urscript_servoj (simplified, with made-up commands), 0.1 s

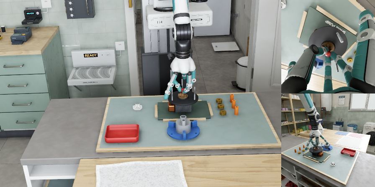R joints -1 40 106 0 34 -60, 577 9 117, 0 0 -100, 48 88 0, 8, tips 0 -12 146, 103 -33 137, 6 10 146, -7 10 146, -104 -34 137. Torso joints 834. Base. Camera 2062 -191 849, -90 1 -44, 4 100 -6
servoj([-0.0152, 0.7045, 1.8502, -0.0002, 0.5860, -1.0536])
rq_move(242)
set_thumb([0.000, -0.012, 0.146])
set_index([0.103, -0.033, 0.137])
set_middle([0.006, 0.010, 0.146])
set_ring([-0.007, 0.010, 0.146])
set_little([-0.104, -0.034, 0.137])
set_torso([0.834])
set_base([0.000, 0.000, 0.0000])

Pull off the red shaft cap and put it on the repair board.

servoj([-0.0158, 0.6925, 1.8513, -0.0003, 0.5986, -1.0525])
rq_move(233)
set_thumb([0.000, 0.017, 0.124])
set_index([0.097, -0.031, 0.141])
set_middle([-0.008, -0.012, 0.127])
set_ring([0.007, -0.011, 0.127])
set_little([-0.098, -0.032, 0.141])
set_base([0.000, 0.000, 0.0001])
